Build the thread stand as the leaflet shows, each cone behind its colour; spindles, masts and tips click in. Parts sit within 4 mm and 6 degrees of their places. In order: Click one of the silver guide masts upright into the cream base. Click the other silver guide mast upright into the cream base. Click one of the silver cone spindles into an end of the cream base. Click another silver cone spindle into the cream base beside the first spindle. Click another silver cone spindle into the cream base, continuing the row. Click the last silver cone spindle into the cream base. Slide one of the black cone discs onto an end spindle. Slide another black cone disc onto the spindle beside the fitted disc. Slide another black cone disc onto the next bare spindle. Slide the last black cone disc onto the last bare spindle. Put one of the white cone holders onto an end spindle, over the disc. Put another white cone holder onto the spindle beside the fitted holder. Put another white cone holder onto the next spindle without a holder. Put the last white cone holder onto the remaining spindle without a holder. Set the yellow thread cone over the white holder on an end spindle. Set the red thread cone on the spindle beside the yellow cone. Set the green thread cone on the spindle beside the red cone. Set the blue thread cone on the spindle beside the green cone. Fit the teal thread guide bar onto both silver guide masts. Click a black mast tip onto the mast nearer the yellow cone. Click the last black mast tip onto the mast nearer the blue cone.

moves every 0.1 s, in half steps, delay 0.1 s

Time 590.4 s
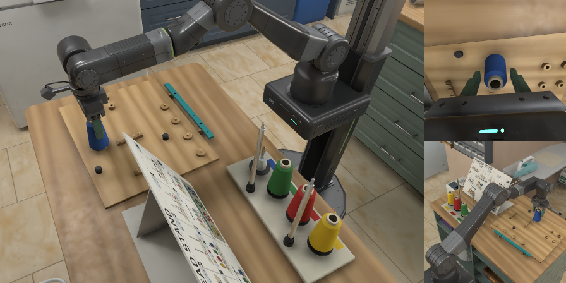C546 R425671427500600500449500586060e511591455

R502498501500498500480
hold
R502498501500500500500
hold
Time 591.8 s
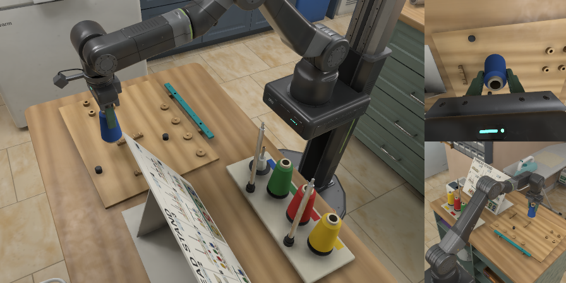C546 R439659424499600500449500586045e523575456

R601466483
R601468483500502500500
R601468483
R601472483499502498500
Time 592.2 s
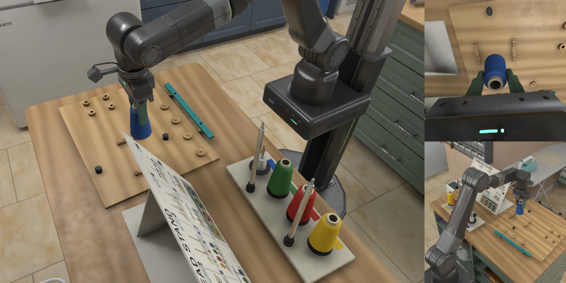C546 R461652420499600500450500587045e539560458

R603474482
R603476482
R603476482500502500500
R603478482
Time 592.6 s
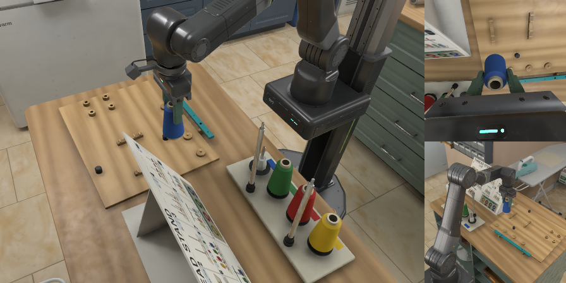C546 R483647416499600500451500587045e555551462

R603478482499502498500
R602480485499502498500
R602484485500502500500
R603486482500502500500
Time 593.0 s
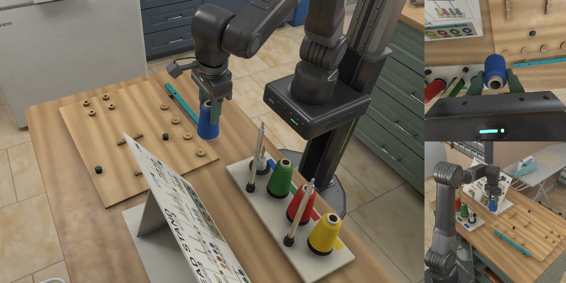C546 R506642411500600500453500588045e569544467

R605486482
R603492482
R595498484499502498500
R570506489
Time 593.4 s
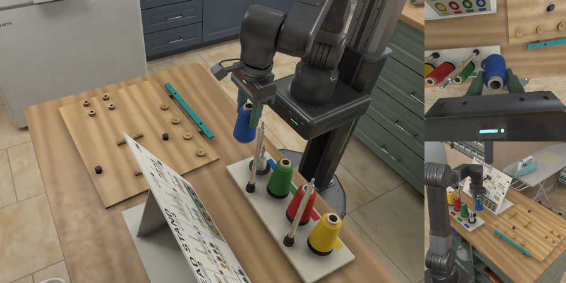C546 R529640407499600500453500588045e580540472

R542510495
R520508499
hold
hold
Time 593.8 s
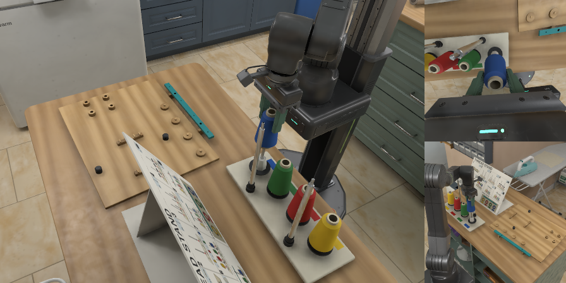C546 R540642405500600500454500589045e584539474

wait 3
R499498502
hold
R499498502
hold
hold
R501510502
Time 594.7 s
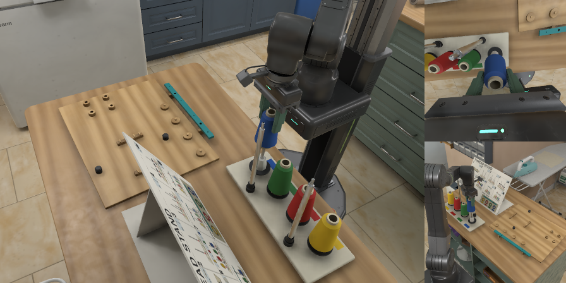C546 R539642405500600500454500589045e584539474

R502520501499502502500
R502520501
R501520502
R501530502
